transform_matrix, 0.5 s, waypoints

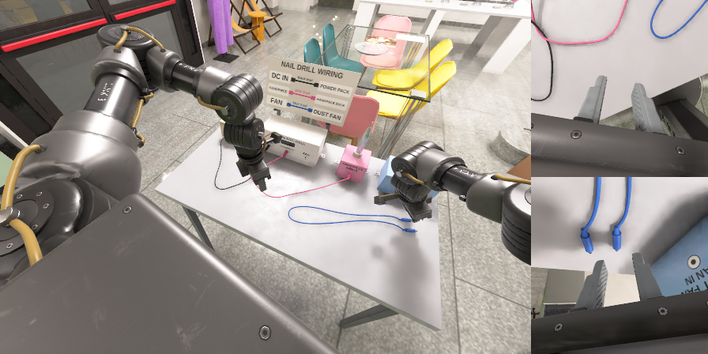R 678 -148 874, 34 -37 -87, 74 67 0, 32. L 428 290 974, 15 -8 -99, -50 -87 0, 32. Camera 113 45 1476, 52 37 -77, 58 -81 0
right matrix: -0.578 0.743 0.338 0.678 0.644 0.669 -0.370 -0.148 -0.501 0.004 -0.865 0.874; gripper: 0.032
left matrix: 0.854 -0.499 0.145 0.428 -0.493 -0.866 -0.080 0.290 0.166 -0.003 -0.986 0.974; gripper: 0.032

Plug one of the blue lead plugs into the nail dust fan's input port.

right matrix: -0.578 0.742 0.338 0.679 0.644 0.670 -0.369 -0.147 -0.500 0.004 -0.866 0.838
